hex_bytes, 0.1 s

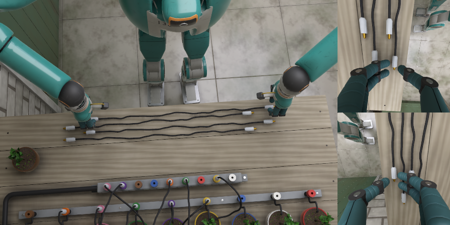R -263 1176 313, 0 100 0, 7 0 -100, 17, tips 0 -17 145, 12 16 147, -12 16 147. L 354 1176 354, 1 100 -1, -7 1 100, 16, tips 0 17 146, 12 -16 146, -12 -16 147. Base. Camera 1221, 0 96 27, 100 0 0

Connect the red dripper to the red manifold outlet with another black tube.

8107FE84B800800800DDA80080080080080080080080080080C802848800800800DF0800800800800800800800800800800800800
